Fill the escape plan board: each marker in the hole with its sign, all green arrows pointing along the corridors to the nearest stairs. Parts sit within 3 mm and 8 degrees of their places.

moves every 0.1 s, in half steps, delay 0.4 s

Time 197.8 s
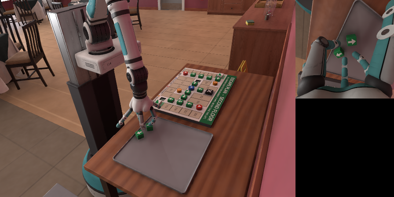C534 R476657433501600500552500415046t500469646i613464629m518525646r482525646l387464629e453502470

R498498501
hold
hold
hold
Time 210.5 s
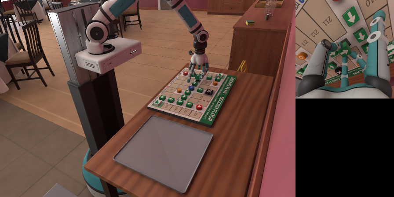C534 R562658541500600500586500449028t500477646i598468642m513518646r487518646l410471645e495518530

R496510500m498490496r503488495
R496520500499498498500
R498522501
R498516501
R497514499
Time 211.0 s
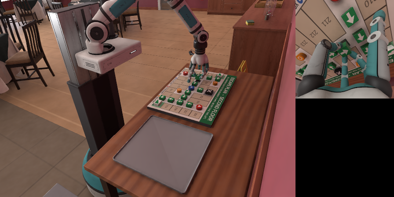C534 R562658541500600500586500449028t500477646i598468642m513518646r487518646l410471645e495519531

R497514499
R497510499
hold
R497498499
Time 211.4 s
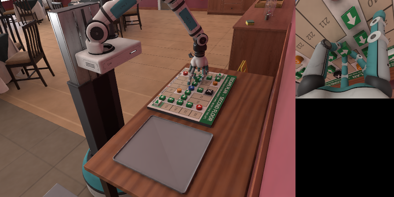C534 R562662542500600500586500449029t500477646i598468642m513518646r487517647l410471645e497521531

hold
Rt500511495m499493497r502491496
R497500499t500504498i501500500m499497499r501497499
Rt500499500m500501500r500501500
